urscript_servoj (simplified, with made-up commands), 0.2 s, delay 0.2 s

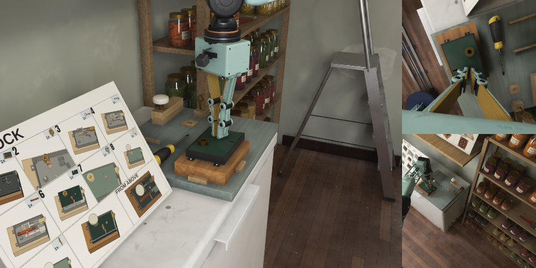R joints -29 59 45 0 75 145, 945 514 104, 0 0 -100, 90 -43 0, 7. Torso joints 49. Camera 592 1429 559, 37 -82 -43, -91 -41 0
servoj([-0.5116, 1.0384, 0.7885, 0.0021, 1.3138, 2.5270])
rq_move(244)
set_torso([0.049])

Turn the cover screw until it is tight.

servoj([-0.5109, 1.0379, 0.7900, 0.0022, 1.3121, 2.9326])
rq_move(234)
